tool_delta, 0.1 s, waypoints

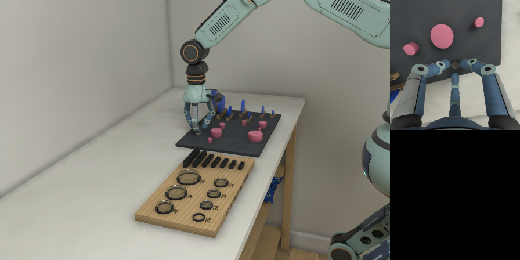R -8 467 1178, 0 100 0, -95 0 -32, 26, tips 0 -20 147, 18 11 147, -18 11 147. Base. Camera 504, -2 38 93, 100 4 0

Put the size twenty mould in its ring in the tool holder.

R500500510500500500501t500500500i501500500m500501500 B500500500
